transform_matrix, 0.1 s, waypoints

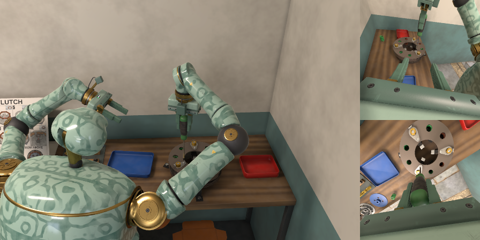R 504 -233 274, 0 0 -100, -5 -100 0, 29. L 488 11 286, 1 -91 -42, -100 0 -1, 52. Base. Camera -514 -491 991, 81 22 -55, 27 -96 2
right matrix: 0.999 -0.053 0.002 0.504 -0.053 -0.999 -0.004 -0.233 0.002 0.004 -1.000 0.274; gripper: 0.029
left matrix: -0.004 -1.000 0.005 0.488 -0.420 -0.003 -0.907 0.011 0.907 -0.005 -0.420 0.286; gripper: 0.052
base: 0.000 0.000 0.000

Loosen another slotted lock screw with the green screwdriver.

right matrix: 0.866 -0.500 -0.001 0.505 -0.500 -0.866 -0.004 -0.232 0.001 0.004 -1.000 0.273; gripper: 0.019
left matrix: -0.004 -1.000 0.005 0.488 -0.420 -0.003 -0.907 0.011 0.907 -0.006 -0.420 0.286
